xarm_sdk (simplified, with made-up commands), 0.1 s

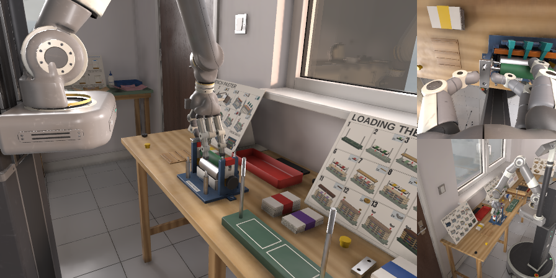R 427 231 131, -3 15 -99, 28 -95 -16, 21, tips 0 -26 158, 30 96 176, 0 19 160, -30 95 176. Base. Camera 236 -723 463, 21 92 -32, 98 -22 2
arm.set_servo_cartesian([426.8, 231.4, 130.7, -171.0, -0.7, 16.6])
arm.set_gripper_position(118)
arm.move_thumb(0.0, -25.7, 157.7)
arm.move_index(30.3, 95.8, 175.8)
arm.move_middle(0.0, 18.7, 159.6)
arm.move_ring(-30.3, 95.1, 176.1)
base.move(0.0, 0.0, 0.0)

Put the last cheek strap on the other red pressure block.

arm.set_servo_cartesian([426.8, 231.5, 142.6, -171.0, -0.7, 16.6])
arm.set_gripper_position(193)
arm.move_thumb(0.0, -31.2, 157.6)
arm.move_index(30.3, 112.8, 166.8)
arm.move_middle(0.0, 27.2, 159.7)
arm.move_ring(-30.3, 112.1, 167.1)
base.move(0.0, 0.1, 0.0)
